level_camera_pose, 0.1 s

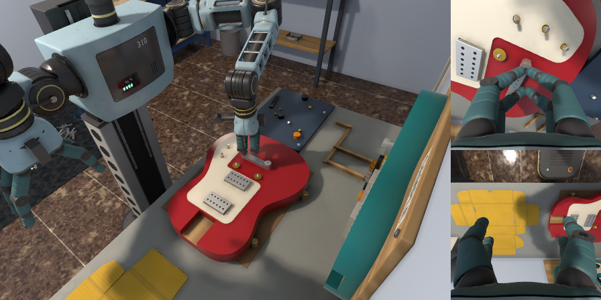R -305 363 298, 0 100 0, 60 0 80, 112, tips 19 -66 131, 19 66 131, -19 66 131, -19 -66 131. L 30 603 606, 8 100 -2, 21 0 98, 2, tips 18 9 131, 19 -9 131, -19 -6 130, -19 5 130. Base. Camera 684, -5 71 71, 100 7 0
R424591324500600500560500580112t500500500i500500500m500500500r500500500 L508651402508600498521500598002t500500500i500500500m500500500r500500500 B500500500

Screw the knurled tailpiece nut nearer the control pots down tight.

L508651401509600498521500598000t501503499i500498499m500495500r500506500
